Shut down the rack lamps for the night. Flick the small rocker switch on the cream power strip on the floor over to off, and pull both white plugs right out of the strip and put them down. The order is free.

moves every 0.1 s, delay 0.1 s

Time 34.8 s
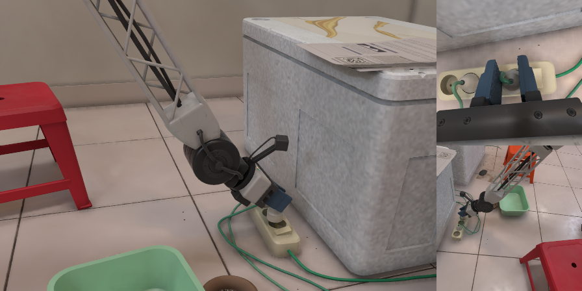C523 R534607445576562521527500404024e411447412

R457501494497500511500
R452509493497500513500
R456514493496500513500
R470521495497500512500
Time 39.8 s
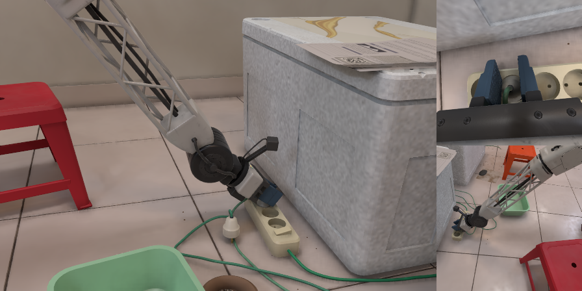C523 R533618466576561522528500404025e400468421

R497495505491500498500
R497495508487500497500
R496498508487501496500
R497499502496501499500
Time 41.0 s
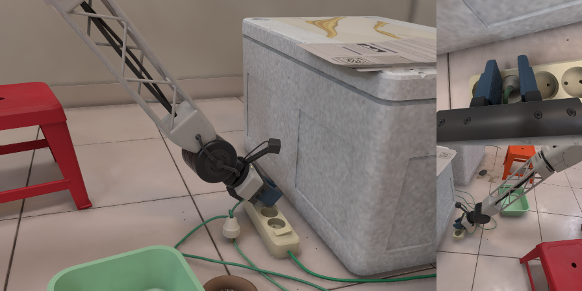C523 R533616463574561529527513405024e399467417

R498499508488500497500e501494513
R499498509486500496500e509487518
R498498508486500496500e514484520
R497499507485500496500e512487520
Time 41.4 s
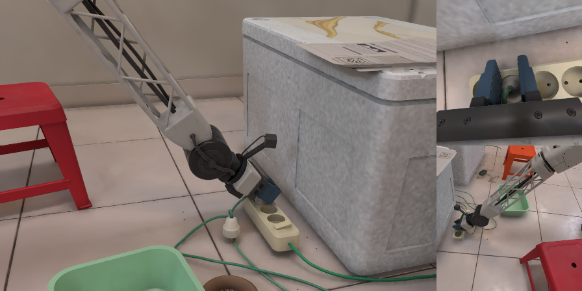C523 R532616466577561520528496404024e401463423

R497500508485501497500e508492519
R498500503494501499500e503497509
R500498496506500501500e499499494
R501498493512500503500
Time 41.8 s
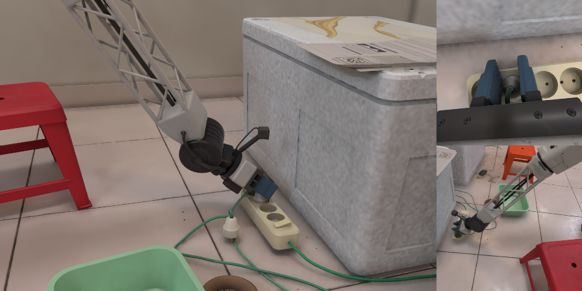C523 R531616468579561511527482405024e403462428

R503498492514500504500
R503499491514500504500
R501501491514500504500
R502500491515500504500
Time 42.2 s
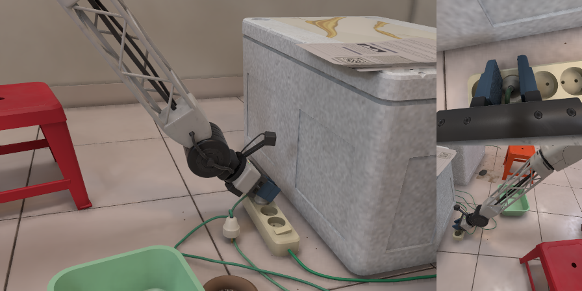C523 R532615465576561523527502404024e401463421

R502500493511500503500
R500501497506499502500
hold
R501499500501500500500
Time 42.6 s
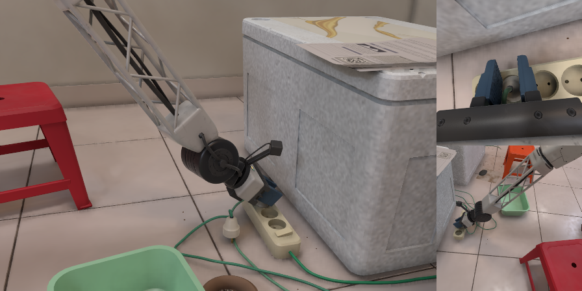C523 R533616463573561532527517405024e402464417

R500500500
hold
hold
R500499502497500499500
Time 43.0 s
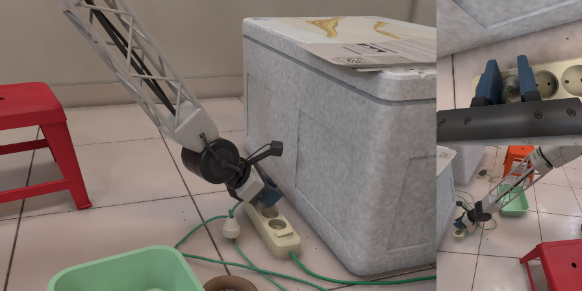C523 R533616462573561532527518405024e402464417

R499499506491500497500
R498498508486500496500
R497498509485500496500e499495516
R498498509486500496500e510488519
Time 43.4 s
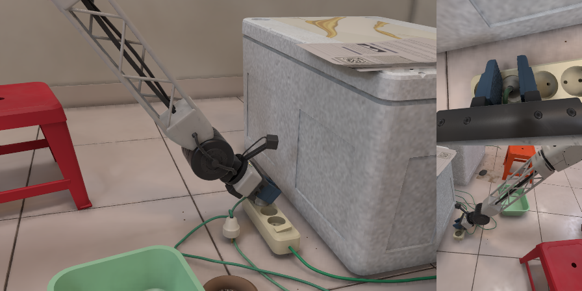C523 R532615465576561523528503404023e399465419

R497500508486500496500e513487520
R497500508485500496500
R498499506489501498500
R499499499501501501500
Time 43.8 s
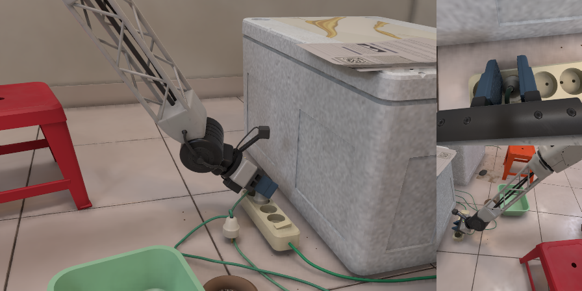C523 R531615468579560511528482406023e403461427

R501498494510500503500e501498489
R502498491514500504500e500499484
R503497491515500504500e499502482
R501500490516500504500e499504482
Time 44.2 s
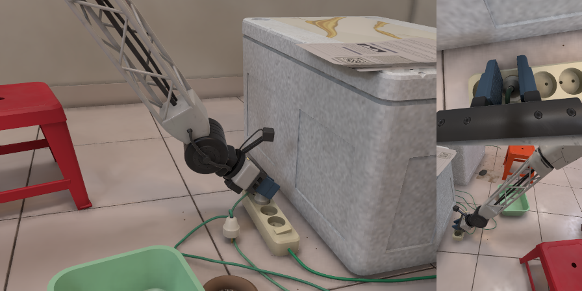C523 R532614466576562520527497404023e403460424

R502500490516500504500
R502500493512500503500
R500500500500500500500
R498499506490500497500
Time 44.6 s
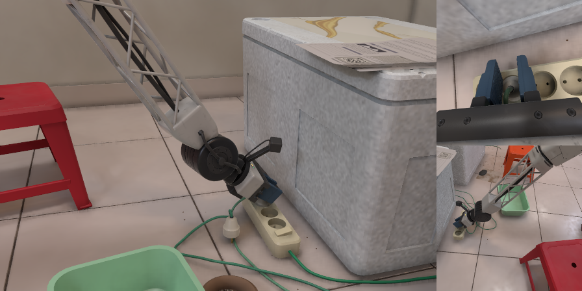C523 R532614463574561530527515405023e404461418

R498497509486500496500e497497515
R497499510485500496500e505492519
R498499509484500496500e509490521
R497500509484500496500e507493520
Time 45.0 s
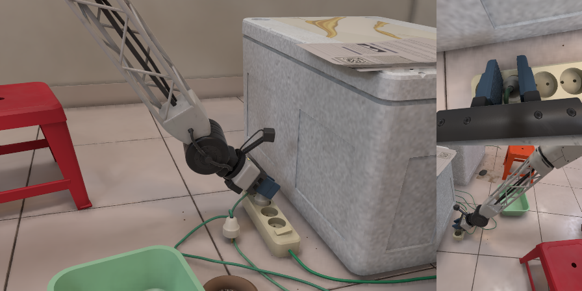C523 R532614467578561516527491404023e404459425

R497500508486500497500
R499500501497500500500
R502497495509500502500e504495492
R502498491515500504500
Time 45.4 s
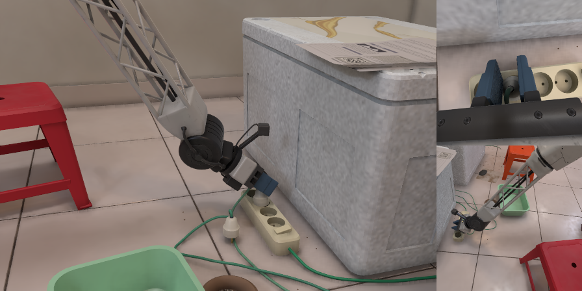C523 R531614468579561512527483405023e405458429

R503498491516500505500
R502499490516500505500
R502501490516500505500
R502502491515500504500
